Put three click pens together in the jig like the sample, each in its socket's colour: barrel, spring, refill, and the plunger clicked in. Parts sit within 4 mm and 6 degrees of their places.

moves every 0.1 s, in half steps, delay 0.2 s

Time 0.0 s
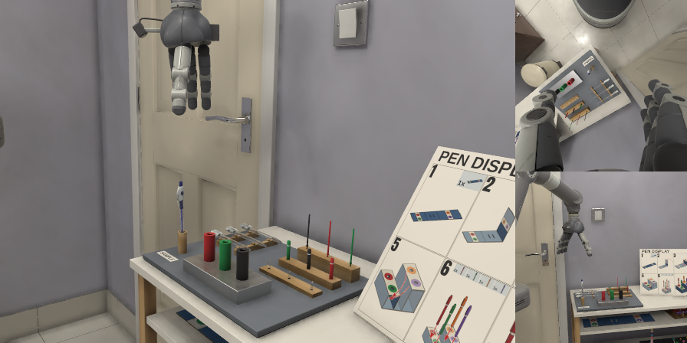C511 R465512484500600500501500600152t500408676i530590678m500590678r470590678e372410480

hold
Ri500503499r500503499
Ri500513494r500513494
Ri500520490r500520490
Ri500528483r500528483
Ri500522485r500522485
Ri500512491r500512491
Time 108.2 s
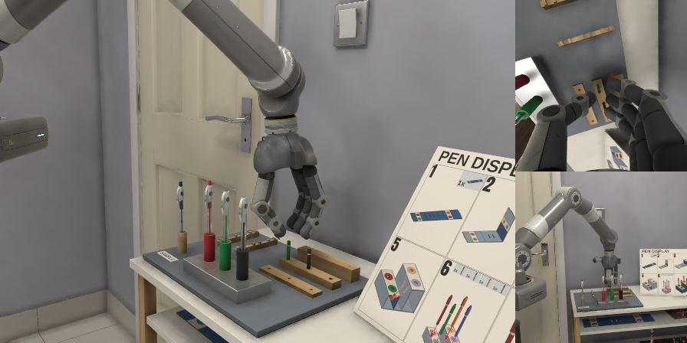C511 R517568457512599505593487535016t500479676i530518678m500518678r470518678e430440466

hold
hold
hold
hold
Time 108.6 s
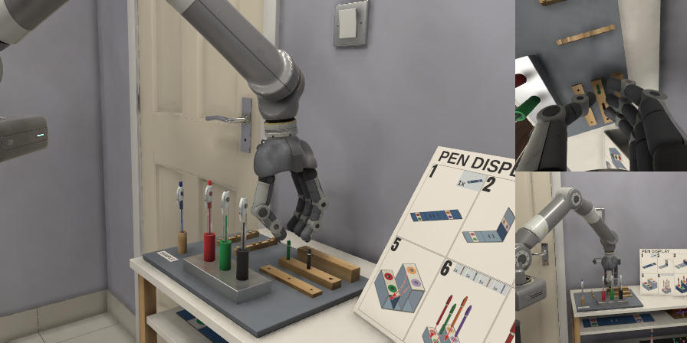C511 R517568457513599505593487535016t500479676i530518678m500518678r470518678e430440466

R498510501
R498522501
R498524501
R500518500
R500516500
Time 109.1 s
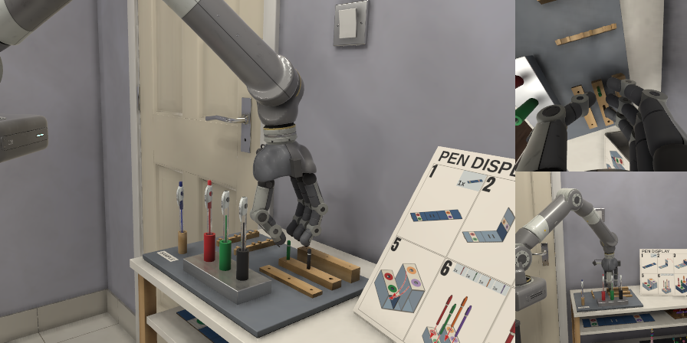C511 R517572457513599505593487535016t500479676i530518678m500518678r470518678e432442466

R500514500
R500508500
hold
hold
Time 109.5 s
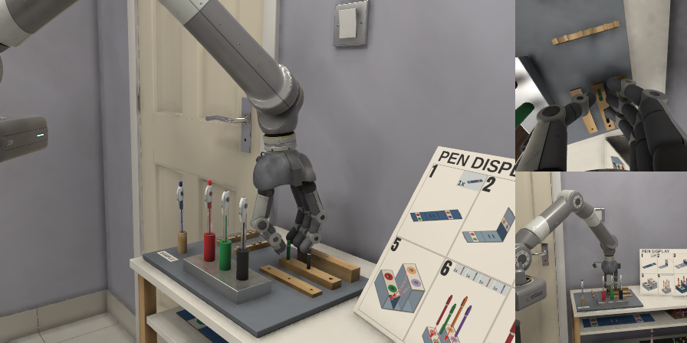C511 R517575457513599505593487535016t500479676i530518678m500518678r470518678e433444465

Rt500505500i500496501m500497501r500495500
Rt500506500i500495501m500496501
Ri500495500m500496500r500494500
Rt500506500i500493500m500494500r500494500
Rt500506500i500493500m500494500r500494500
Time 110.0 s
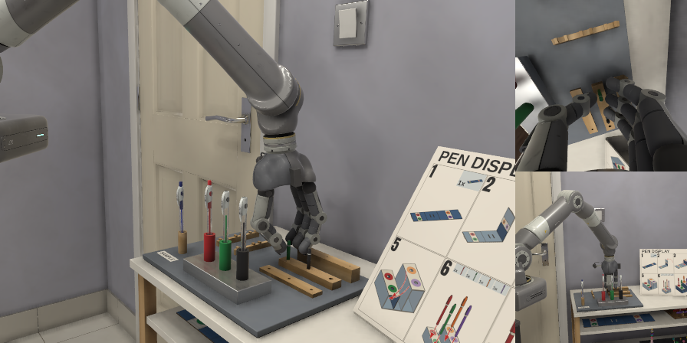C511 R517575457513599505593486535010t500483676i530515679m500516678r470514678e433444465

Rt500506500i500494500m500495500r500494500
Rt500502499i500499499m500499499r500499499
Rt500502498m500498498
Ri500501499m500497498
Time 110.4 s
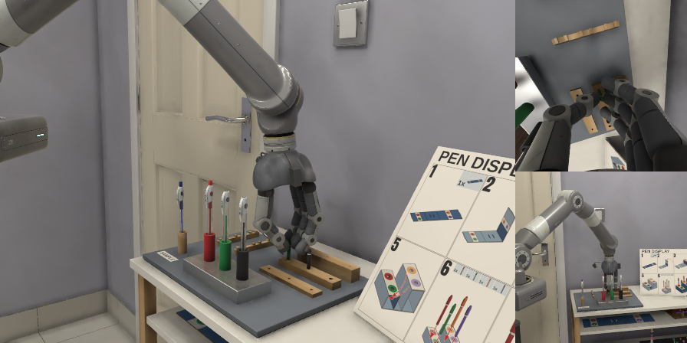C511 R517574457513599505593486535003t500487677i530508679m500513679r470508678e432443465

Rt500505499i500498500m500494499r500498500
hold
hold
hold
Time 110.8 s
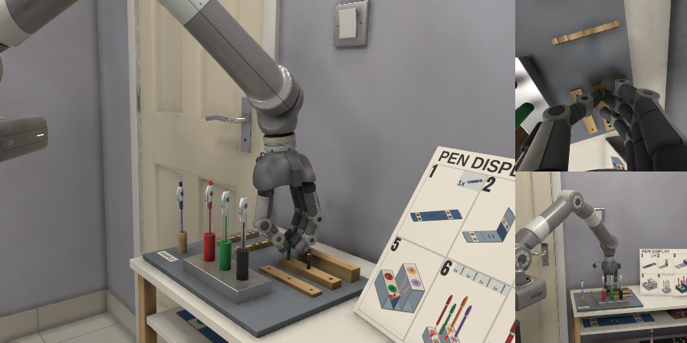C511 R517574457513599505593487535003t500487676i530508678m500513679r470508678e433444465

R498482501
R498462501500502500500
R495448498500516500500
R491442495501530502500
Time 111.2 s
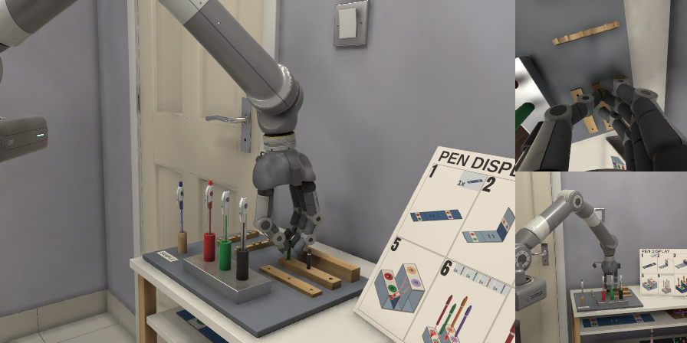C511 R517572457513599505593486535002t500488677i530506678m500514680r470506678e431441466

R489430494501544502500
R486420493500556500500
R483416492500560500500
R483416490500560500500
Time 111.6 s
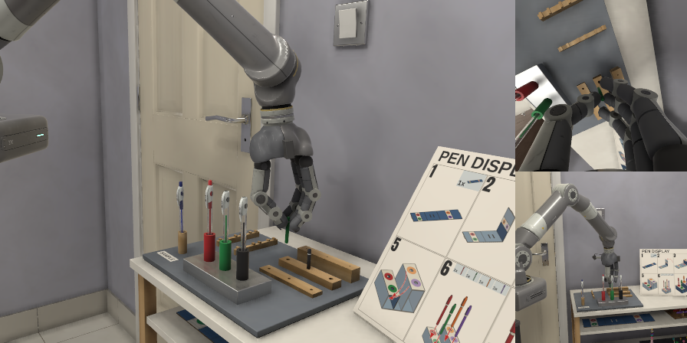C511 R515558456513599501599487509002t500488677i530506678m500514680r470506678e425432472

R484418489500562500500
R483420490501562502500
R476430486501560502500
R469444479499558503500
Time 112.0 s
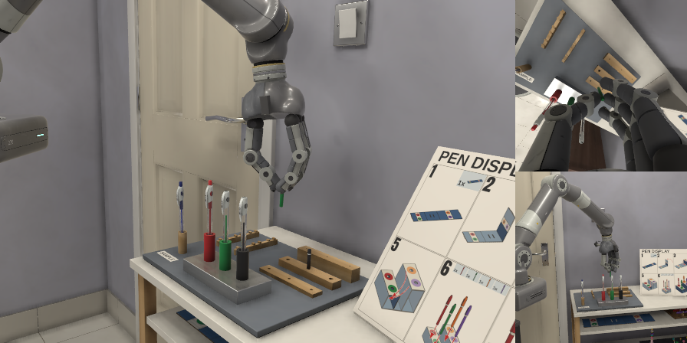C511 R511539454513599495592486463002t500488677i530506678m500514680r470506678e417423479

R452460466499558503500
R440474459500554500500
R433490453500548500500
R434500455501544502500
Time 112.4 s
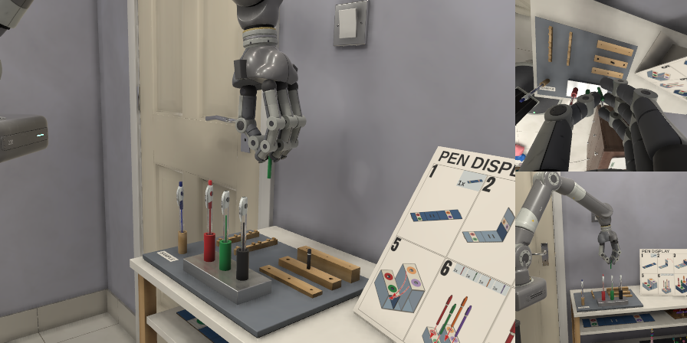C511 R502528448510599490567486427002t500488677i530506678m500514680r470506678e409417483

R450504465501534502500
R467504475498522501500
R483502486498510501500
R493500494499504503500
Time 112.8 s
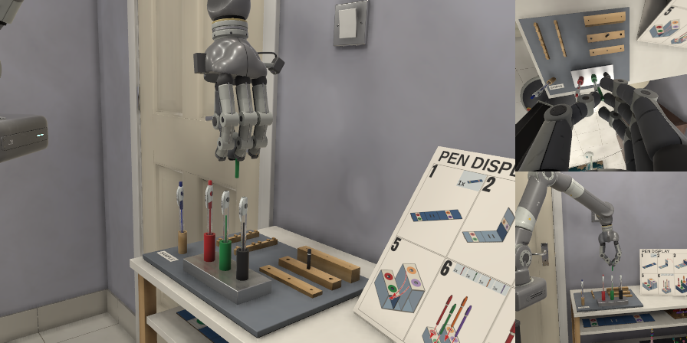C511 R490528440507599489543487411002t500488677i530506678m500514680r470506678e404414483

R497500499
R501500502500500500500
hold
R500500500
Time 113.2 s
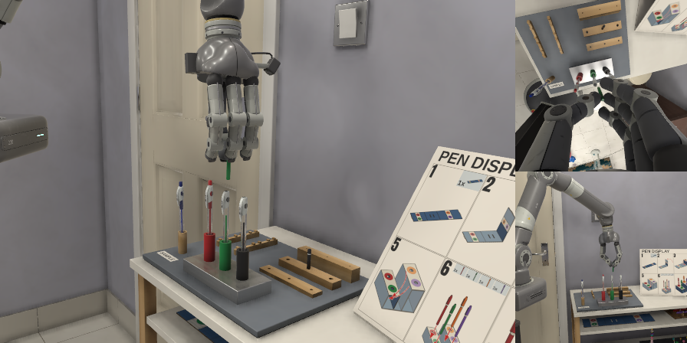C511 R488528438505599488540487409002t500488677i530506678m500514680r470506678e404414483

hold
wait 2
R497510503497500499500
R495520509493500499500
R494522511493500499500
